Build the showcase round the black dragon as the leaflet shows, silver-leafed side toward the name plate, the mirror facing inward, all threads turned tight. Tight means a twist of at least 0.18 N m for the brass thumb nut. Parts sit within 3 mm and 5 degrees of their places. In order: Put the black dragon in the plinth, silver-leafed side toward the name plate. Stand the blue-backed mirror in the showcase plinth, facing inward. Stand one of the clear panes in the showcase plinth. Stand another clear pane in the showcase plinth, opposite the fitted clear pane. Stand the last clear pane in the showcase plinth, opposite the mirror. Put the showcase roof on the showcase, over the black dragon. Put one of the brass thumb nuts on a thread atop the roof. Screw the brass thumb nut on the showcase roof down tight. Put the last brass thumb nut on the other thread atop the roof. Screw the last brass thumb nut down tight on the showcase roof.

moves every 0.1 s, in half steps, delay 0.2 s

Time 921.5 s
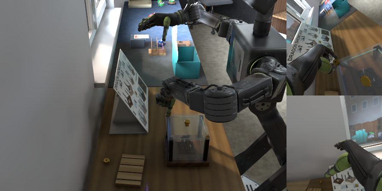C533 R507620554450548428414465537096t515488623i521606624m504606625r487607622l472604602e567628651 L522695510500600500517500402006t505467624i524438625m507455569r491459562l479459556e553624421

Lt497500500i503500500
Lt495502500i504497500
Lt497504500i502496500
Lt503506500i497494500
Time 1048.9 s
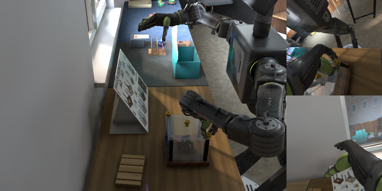C533 R507620554450548428414465537096t515488623i521606624m504606625r487607622l472604602e567629650 L560696473500600500424500435029t517476624i524431626m506432625r490457556l478458551e581637401

L500498500500490500500r500502504l500500503
L500498500500480500500l500500502
L501500501500472500500t499499500
L501500501500468500500r500499502
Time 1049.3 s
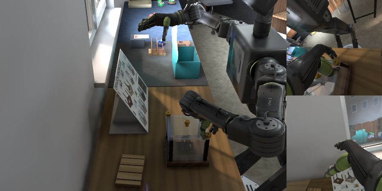C533 R507620554450548428414465537096t515488623i521606624m504606625r487607622l472604602e567629650 L560696473500600500426500433037t516480624i524427625m506427625r490461562l478460557e582637401

L503498500500466500500l501500501
L503498500499466501500
L501498501499470501500l500501501
L501498501500478500500l500501501
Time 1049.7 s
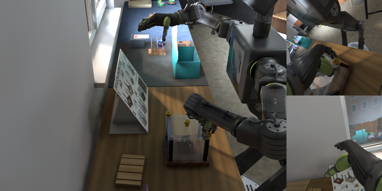C533 R507620554450548428414465537096t515488623i521606624m504606625r487607622l472604602e567629650 L560696473500600500444500417037t515479624i524427625m506427625r490460565l478460559e589637399

hold
hold
L501498501500500500500
hold
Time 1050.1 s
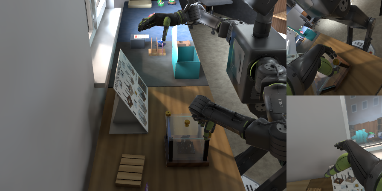C533 R507620554450548428414465537096t515488623i521606624m504606625r487607622l472604602e567629650 L560696473500600500458500409037t515479624i524427625m506427625r490460566l479461560e594637398

hold
L504498501t500496500i500504500m500505500
L506498500
Lt500496500i500504500m500505500
Lt500497500i500504500m500505500
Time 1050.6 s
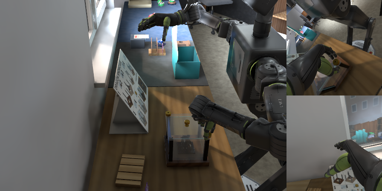C533 R507620554450548428414465537096t515488623i521606624m504606625r487607622l472604602e567629650 L560696473500600500458500409032t515477624i524430625m506430625r490460566l479461560e594637398

Lt500497500i500504500m500505500
Lt500497500i500504500m500505500
Lt500496500i500504500m500500499
Li500504500m500500499
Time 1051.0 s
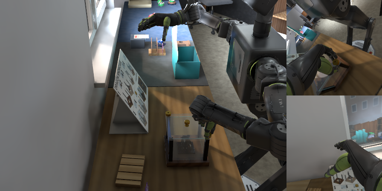C533 R507620554450548428414465537096t515488623i521606624m504606625r487607622l472604602e567629650 L560696473500600500458500409022t515473624i524435625m506435626r490460566l479461560e594637398

Lt500501500i500499500m500501499
Lt501490497i499504498m500507498r500500499l500500499
Lt502480494i498509497m500512496r500500497l501500497
Lt502479493i498510497
Lr500500497l501499497
Lt501480493i499510497m499511496r500500497l501500497
